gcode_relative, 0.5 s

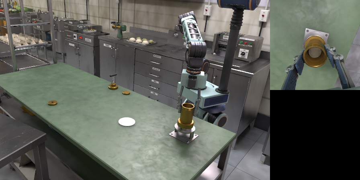R 404 379 145, 1 -1 -100, -76 65 -1, 57. Base. Camera 1075 1136 644, -42 -82 -39, -90 44 4

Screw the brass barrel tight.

G91 G1 X0.0 Y0.0 Z0.0 A0.1 B0.0 C-28.9 S45.4
